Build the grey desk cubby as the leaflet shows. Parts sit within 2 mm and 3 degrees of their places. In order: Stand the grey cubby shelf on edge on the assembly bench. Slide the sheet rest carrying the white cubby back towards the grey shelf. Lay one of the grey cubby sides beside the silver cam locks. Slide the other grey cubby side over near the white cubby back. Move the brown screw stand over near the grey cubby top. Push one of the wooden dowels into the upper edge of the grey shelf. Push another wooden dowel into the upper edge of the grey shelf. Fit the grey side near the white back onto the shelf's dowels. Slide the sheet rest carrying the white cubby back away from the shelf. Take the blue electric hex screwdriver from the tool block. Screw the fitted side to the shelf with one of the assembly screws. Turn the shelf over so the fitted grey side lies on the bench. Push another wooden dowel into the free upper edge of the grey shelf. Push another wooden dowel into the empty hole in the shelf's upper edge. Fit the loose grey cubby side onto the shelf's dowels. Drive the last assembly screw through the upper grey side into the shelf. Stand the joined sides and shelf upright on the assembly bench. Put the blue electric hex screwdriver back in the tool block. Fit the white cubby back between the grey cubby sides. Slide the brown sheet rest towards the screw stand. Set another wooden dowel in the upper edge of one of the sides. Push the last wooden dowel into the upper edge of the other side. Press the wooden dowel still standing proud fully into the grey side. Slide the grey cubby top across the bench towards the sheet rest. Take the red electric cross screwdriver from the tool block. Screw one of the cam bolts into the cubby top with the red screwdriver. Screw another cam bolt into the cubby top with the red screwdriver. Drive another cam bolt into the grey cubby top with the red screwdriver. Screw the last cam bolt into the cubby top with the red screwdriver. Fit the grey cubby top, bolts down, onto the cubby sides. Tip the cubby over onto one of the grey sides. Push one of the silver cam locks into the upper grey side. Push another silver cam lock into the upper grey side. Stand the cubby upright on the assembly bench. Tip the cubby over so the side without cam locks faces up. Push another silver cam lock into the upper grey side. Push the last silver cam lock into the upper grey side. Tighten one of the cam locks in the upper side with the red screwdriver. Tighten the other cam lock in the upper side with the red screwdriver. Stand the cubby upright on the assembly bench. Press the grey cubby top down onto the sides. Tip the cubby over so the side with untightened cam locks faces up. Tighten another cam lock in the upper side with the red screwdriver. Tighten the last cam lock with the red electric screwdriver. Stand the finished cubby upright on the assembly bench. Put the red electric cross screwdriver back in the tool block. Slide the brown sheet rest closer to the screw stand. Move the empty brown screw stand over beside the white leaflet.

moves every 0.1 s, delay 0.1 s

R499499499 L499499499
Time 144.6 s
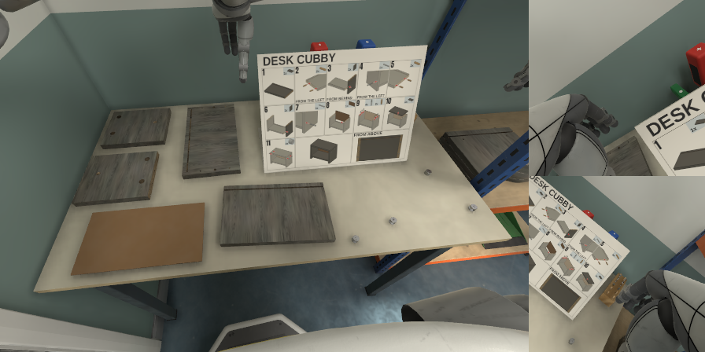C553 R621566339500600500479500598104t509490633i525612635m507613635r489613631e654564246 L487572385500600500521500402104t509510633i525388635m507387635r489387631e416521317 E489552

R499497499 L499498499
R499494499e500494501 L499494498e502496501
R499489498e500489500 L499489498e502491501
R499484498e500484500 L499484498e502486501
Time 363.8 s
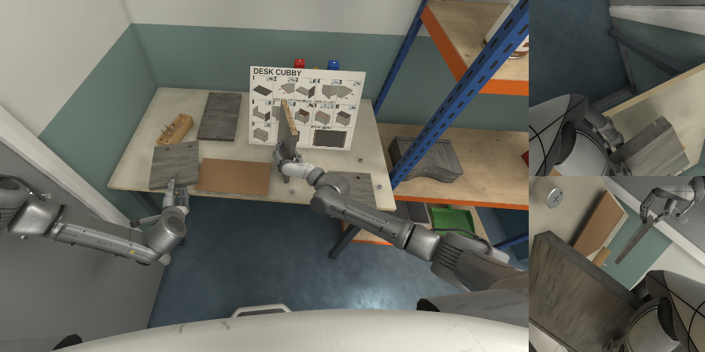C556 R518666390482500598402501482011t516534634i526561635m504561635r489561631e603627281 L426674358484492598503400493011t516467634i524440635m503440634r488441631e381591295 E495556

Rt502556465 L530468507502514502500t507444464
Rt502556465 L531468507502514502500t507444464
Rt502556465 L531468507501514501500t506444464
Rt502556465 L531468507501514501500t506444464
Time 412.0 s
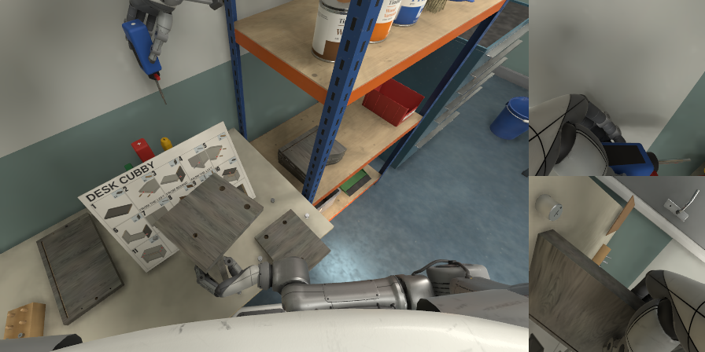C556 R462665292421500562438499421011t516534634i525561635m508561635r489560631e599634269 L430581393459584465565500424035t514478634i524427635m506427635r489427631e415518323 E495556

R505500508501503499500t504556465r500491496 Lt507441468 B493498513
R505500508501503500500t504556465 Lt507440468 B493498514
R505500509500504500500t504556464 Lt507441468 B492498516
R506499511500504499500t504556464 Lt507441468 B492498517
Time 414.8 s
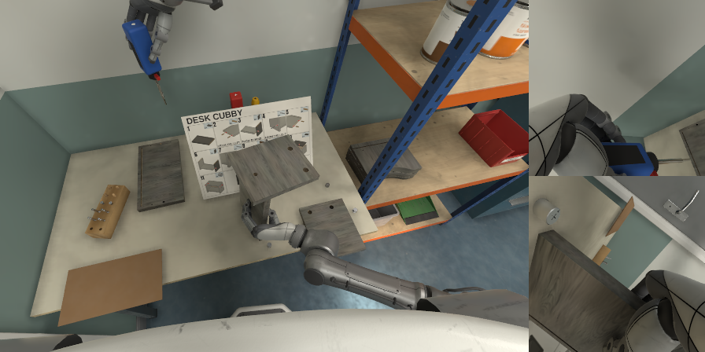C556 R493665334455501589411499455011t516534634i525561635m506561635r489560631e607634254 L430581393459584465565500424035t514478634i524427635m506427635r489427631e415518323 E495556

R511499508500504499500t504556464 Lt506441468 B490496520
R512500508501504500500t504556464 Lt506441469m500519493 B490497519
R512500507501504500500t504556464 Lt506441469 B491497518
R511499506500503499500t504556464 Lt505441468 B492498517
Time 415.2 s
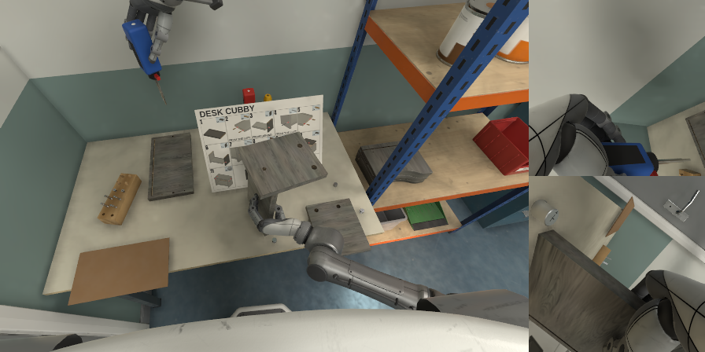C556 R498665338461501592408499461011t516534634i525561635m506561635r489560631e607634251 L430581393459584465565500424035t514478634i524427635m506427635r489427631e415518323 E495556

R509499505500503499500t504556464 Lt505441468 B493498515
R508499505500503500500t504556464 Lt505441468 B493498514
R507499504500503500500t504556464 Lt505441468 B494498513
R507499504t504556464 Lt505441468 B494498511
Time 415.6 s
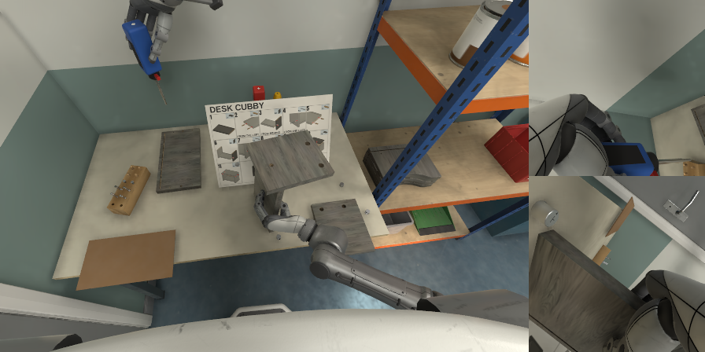C556 R502665341465501594406499465011t516534634i525561635m506561635r489560631e607634249 L430581393459584465565500424035t514478634i524427635m506427635r489427631e415518323 E495556

R506499503501502499500t504556464 Lt505441468 B495498509
R505500503501502499500t504556464 Lt505441468 B496499508
R504499501t504556464 Lt505441468 B497499507
R503499501500501500500t504556464 Lt505441468 B498499505
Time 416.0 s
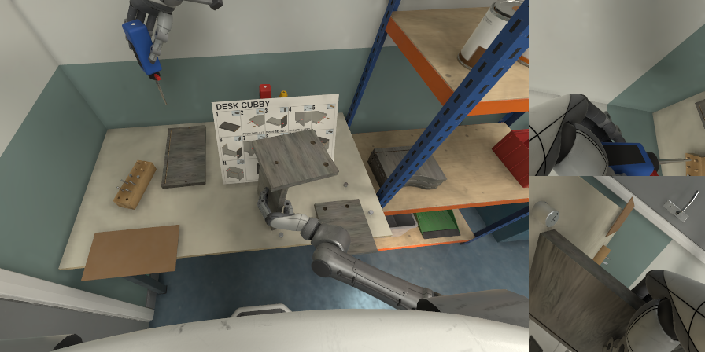C556 R505665343467500595405499467011t516534634i525561635m506561635r489560631e607634248 L430581393459584465565500424035t514478634i524427635m506427635r489427631e415518323 E495556

Rt504556464 Lt505441468 B498499504
R501499500t504556464 Lt505441468
Rt504556464 Lt505441468
Rt504556464 Lt505441468
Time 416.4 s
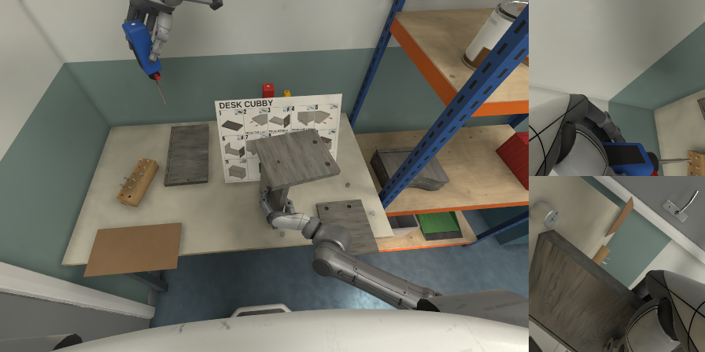C556 R506665344468500595405499468011t516534634i525561635m506561635r489560631e608634248 L430581393459584465565500424035t514478634i524427635m506427635r489427631e415518323 E495556

Rt504556464 Lt505441468
Rt504556465 Lt505441468
Rt504556465 L500498498t505441468
R500499498t504556464 Lt505441468
Rt504556464 Lt505441469i497535485
Rt504556464 Lt505441469
Rt504556465 Lt505441469
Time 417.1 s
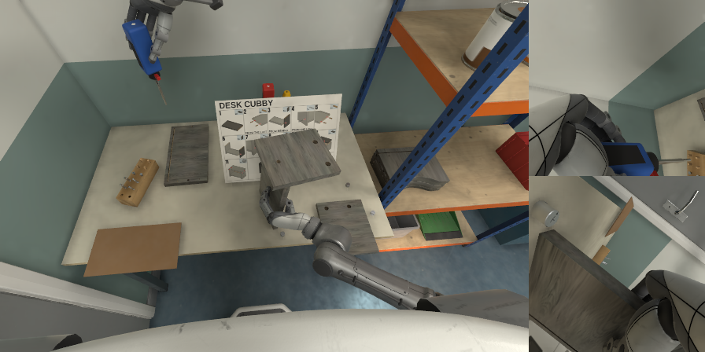C556 R506665344468500595405499468011t516534634i525561635m506561635r489560631e608634248 L430581393459584465565500424035t514478634i524427635m506427635r489427631e415518323 E495556

Rt504556465 Lt504441469m500520492
R500499499500500500500t504556465 L498500498t504441469i498535484r500511496
Rt504556464 L491511495t504441469
Rt504556464 L483523493500501500500t504441469
Rt504556465r500492496 L477532491t504441468r500510497
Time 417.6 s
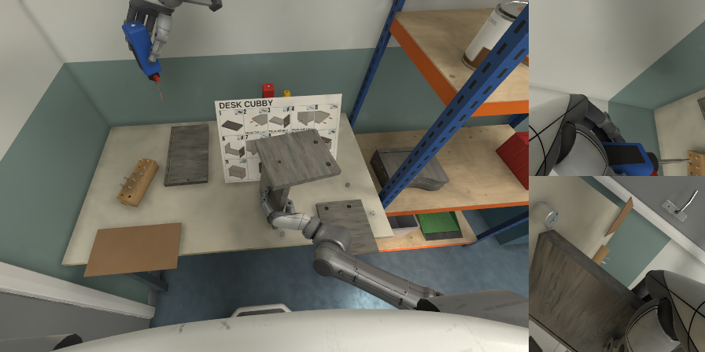C556 R506665344468500595405498468011t516534634i525561635m506561635r489560631e608634248 L429583392458584465565500424035t514478634i524427635m507427635r488427631e414519323 E495556

Rt504556465 L475534490500502499500t504441468
Rt504556465 L474535490t504441469
Rt504556465 L474535490500501500500t504441469
Rt504556465 L476535490500501500500t504441469
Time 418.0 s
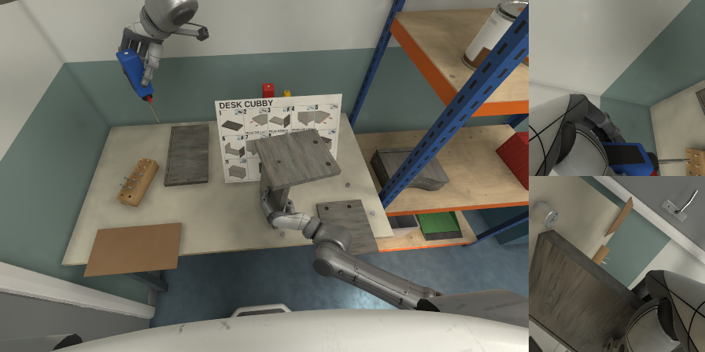C556 R506665344468501595405498468011t516534634i525561635m506561635r489560631e608634248 L419597389458584466563500422035t514478634i524427635m507427635r488427631e405525321 E495556

Rt504556465 L476535490500502500500t504441469
Rt504556465 L476535490t504441469
Rt504556465 L474536490500501499500t504441469
Rt504556465 L474538490500502499500t504441469
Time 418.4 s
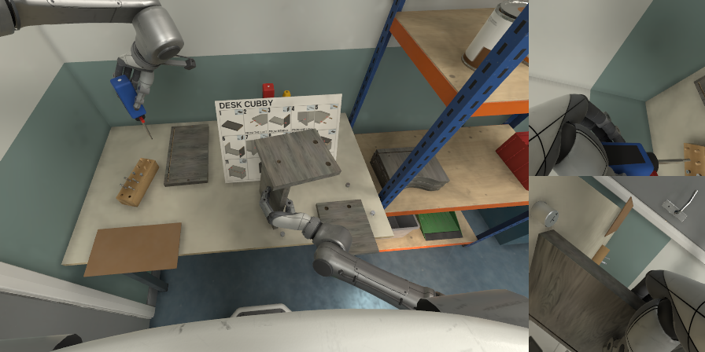C556 R506665344468501595405498468011t516534634i525561635m506561635r489560631e608634248 L409613385457584466562500421035t514478634i524427635m507427635r488427631e398532319 E495556

Rt504556465r500492497 L472539489t504441469
Rt504556465 L474537490500502500500t504441469
Rt504556465 L478532491t504441469
Rt504556465 L483524493500501500500t504441469
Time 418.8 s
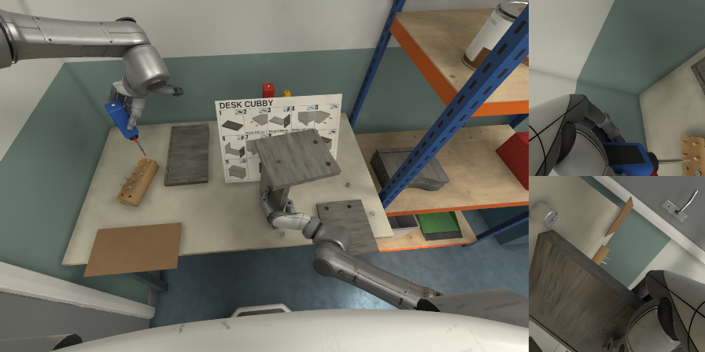C556 R506665344468501595405498468011t516534634i525561635m506561635r489560631e608634248 L398630382457584467560499420035t514478634i524427635m507427635r488427631e392540316 E495556

Rt504556465 L488517494500501500500t504441469
Rt504556465 L494509496t503441469
Rt504556465 Lt503441469
Rt504556465 Lt503441469
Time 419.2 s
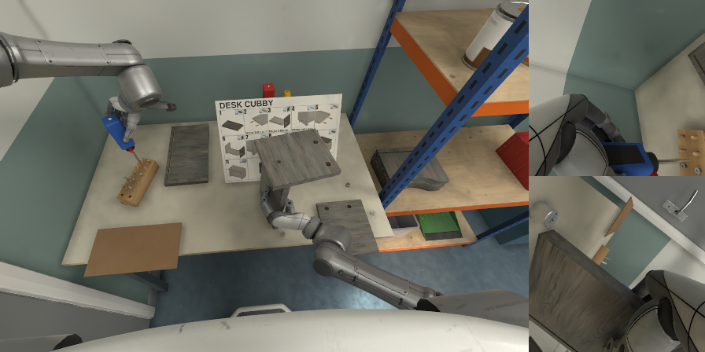C556 R506665344468501595405498468011t516534634i525561635m506561635r489560631e608634248 L392638380457584467559499419035t514478634i524427635m507427635r488427631e389544315 E495556

Rt504556465 L501497499t503441469
Rt504556465 Lt503441469
Rt504556465 Lt503441469
Rt504556465 Lt503441469
Rt504556465 L500497499t503441469
Rt504556465 Lt503441469
Rt504556465 Lt503441469
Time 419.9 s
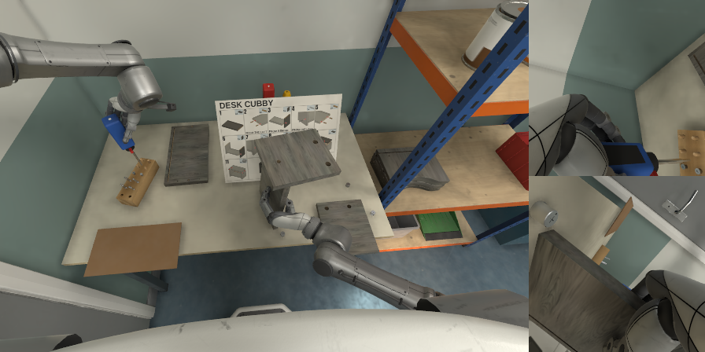C556 R506665344468501595405498468011t516534634i525561635m506561635r489560631e608634248 L392638380457584468559499419035t514478634i524427635m507427635r488427631e389544315 E495556

Rt504556465 L501498498t503441469
Rt504556465 Lt503441469
Rt504556465 L498500494t503441469i498534485
Rt504556465 L494504486499500499500t503441469
Rt504556465 L493509484t503441469
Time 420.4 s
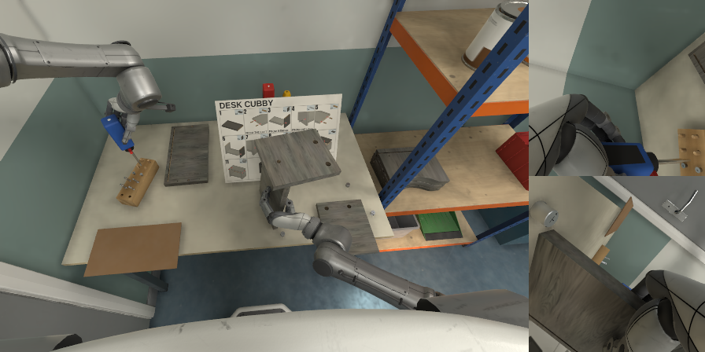C556 R506665344468501595405498468011t516534634i525561635m506561635r489560631e608634248 L391639378457584468559499419035t514478634i523427635m507427635r488427631e389544314 E495556

Rt504556465 L496512490t503441469
Rt504556464 L500511496t502441469
Rt504556465 L502506499t502441469
Rt504556465 L501501499t502441469
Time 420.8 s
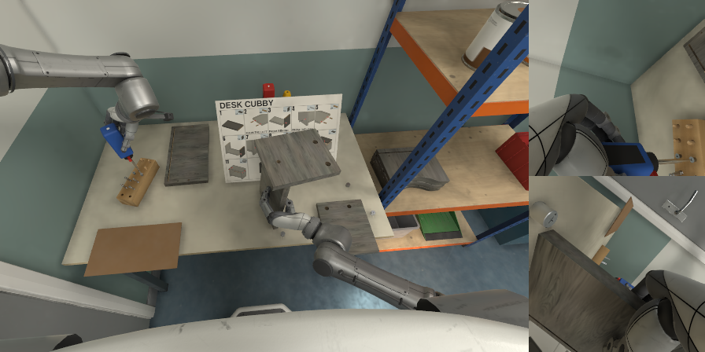C556 R506665344468501595405498468011t516534634i525561635m506561635r489560631e608634249 L390644375458584467559497419035t514478634i523427635m507427635r488427631e387546313 E495556

Rt504556465 L501500499t502441469
Rt504556464 L500501499t502441469
Rt504556464 L500501499t502441469
Rt504556464m499485492 L500501499t502441469
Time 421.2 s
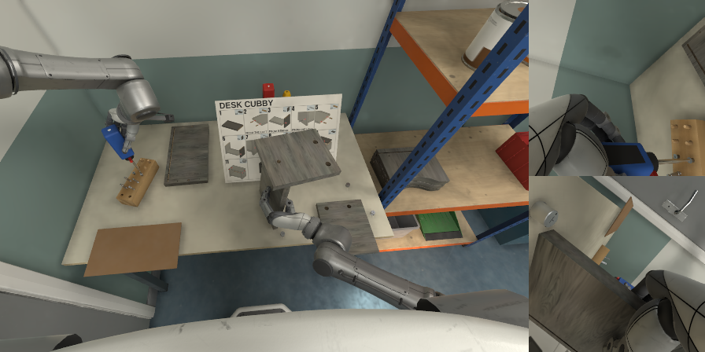C556 R506665344468501595405498468011t516534634i525561635m506561635r489560631e608634249 L390645375458584467559497419035t514478634i523427635m507427635r488427631e387547314 E495556

Rt504556465 L501501498t502441469
Rt504556464 L501501498t502441469r501510497
Rt504556464 L501502498t502441469
Rt504556464 Lt502441469
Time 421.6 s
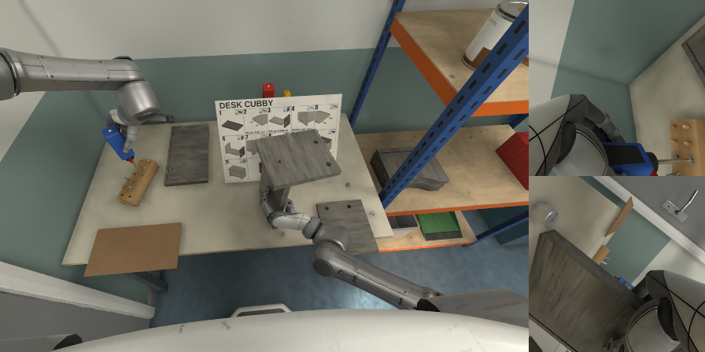C556 R506666344468501595405498468011t516534634i525561635m505561635r489560631e608634249 L390645375458584467559498419035t514478634i523427635m507427635r488427631e387548314 E495556

Rt504556464 L500502499t502441469
Rt504556464 Lt502441469
Rt504556464 Lt502441469i498534485
Rt504556464 Lt502441469m498520491
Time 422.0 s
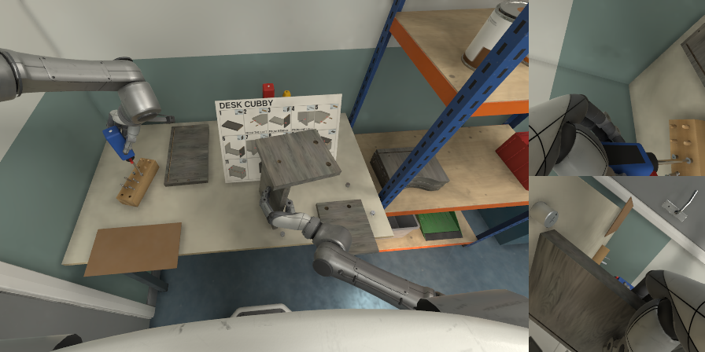C556 R506665344468501595405498468011t516534634i525561635m505561635r489560631e608634249 L390646376458584467559497419035t514478634i523427635m507427635r489427631e388548314 E495556

Rt504556464 Lt501441469
Rt504556464i493465478 Lt501441469
Rt504556464 Lt501441469
Rt504556464 Lt501441469
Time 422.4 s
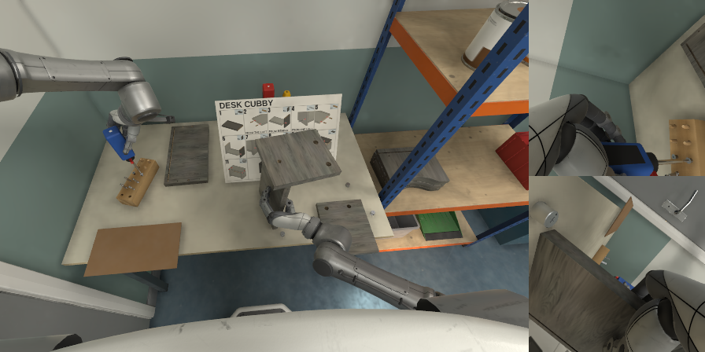C556 R506665344468501595405498468011t516534634i525561635m505561635r489560631e608634249 L390646376458584467559497419035t514478634i525427635m505427635r489427631e388548314 E495556

Rt504556464 Lt501441469
Rt504556464 Lt501441469
Rt504556464 Lt501441469
Rt504556464 Lt501441469
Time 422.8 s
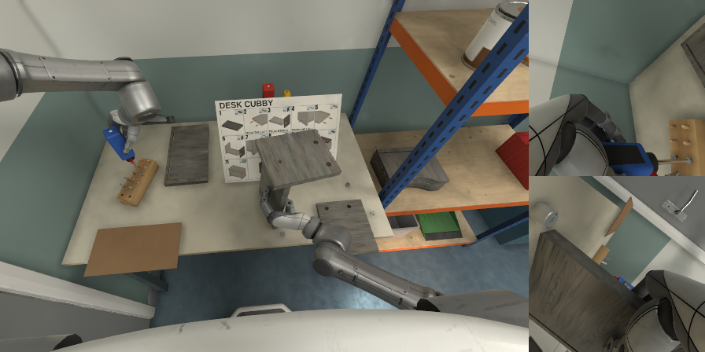C556 R506665344468501595405498468011t516534634i525561635m505561635r489560631e608634249 L390646376458584467559497419035t514478634i525427635m505427635r489427631e388548314 E495556

Rt504556464 Lt501441469
Rt504556464 Lt501441469
Rt504556464 L500499498t501441469
Rt504556464 L499498498500499500500t501441469
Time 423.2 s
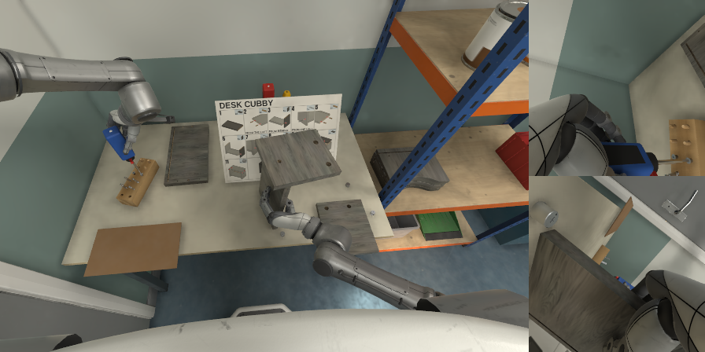C556 R506665344468501595405498468011t516534634i525561635m505561635r489560631e608634249 L390646376458584467559497419035t514478634i525427635m505427635r489427631e388548314 E495556

Rt504556464 L499496499t501441469
Rt503556464 L500495499t501441469
Rt503556464 L501493499t501441469
Rt503556464 L501492499t501441469
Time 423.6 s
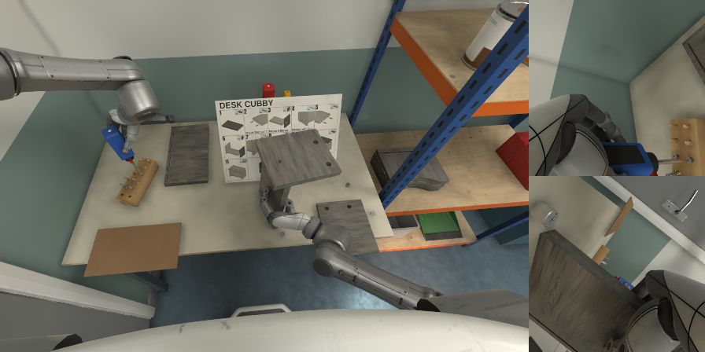C556 R506665344468501595405498468011t516534634i525561635m505561635r489560631e608634248 L390645375458584466559497420035t514478634i525427635m505427635r489427631e388548314 E495556

Rt503556464 L501491499t501441469
Rt503556464 L500490499t501441469
Rt503556464 L500489499t501441469
Rt503556464 L500488499t500441469
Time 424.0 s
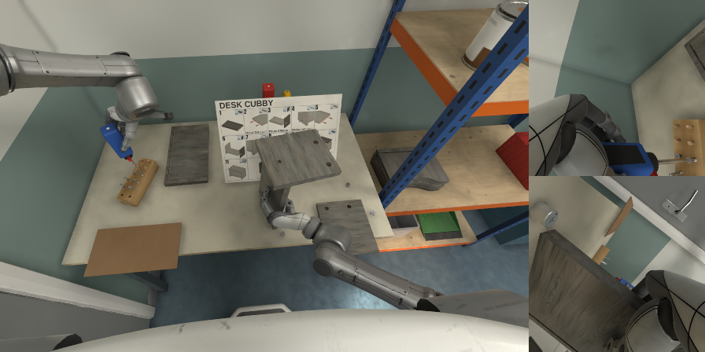C556 R506665344468501595405498468011t516534634i525561635m505561635r489560631e608634248 L390642375458584466559497419035t514478634i525427635m505427635r489427631e387546313 E495556

Rt503556464 L501489499t500441469
Rt503556464 L501492499t500441469
Rt503556464 Lt500441469
Rt503556464 Lt500441469
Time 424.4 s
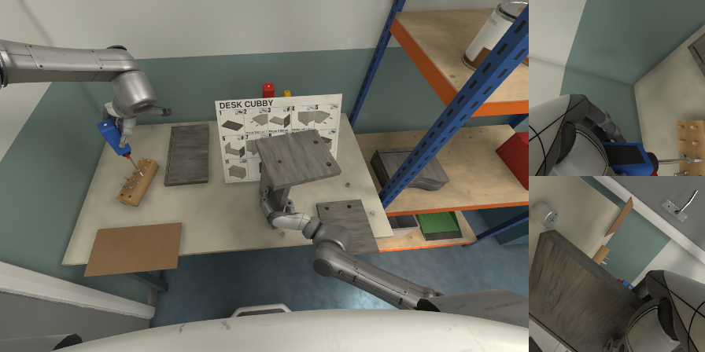C556 R506665344468501595405498468011t516534634i525561635m505561635r489560631e608634249 L390639375458584466559497419035t514478634i525427635m505427635r489427631e386544313 E495556

Rt503556464 Lt500441469
Rt503556464 Lt500441469
Rt503556465 Lt500441469
Rt503556465 L501497498t500441469
R500497499t503556464 Lt500441469m501520492
R500496499501500499500t503556464 Lt500441469
R500495499501500498500t503556465i493464478 Lt500441469
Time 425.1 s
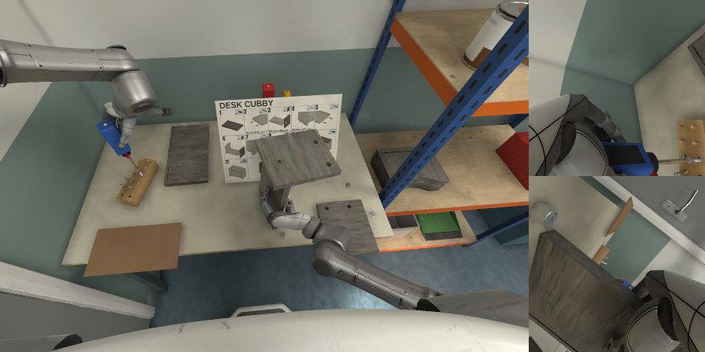C556 R506665344468501595405498468011t516534634i525561635m505561635r489560631e608634248 L390639375458584466559497420035t514478634i525427635m507427635r489427631e386543313 E495556

R500495499501500498500t503555465 Lt500441469i496533486
R500496499501500498500t503555465 Lt500441469m498520492
R500496499502500498500t503556465 Lt500441469
R500496499502500498500t503556465 Lt500441469i494532486
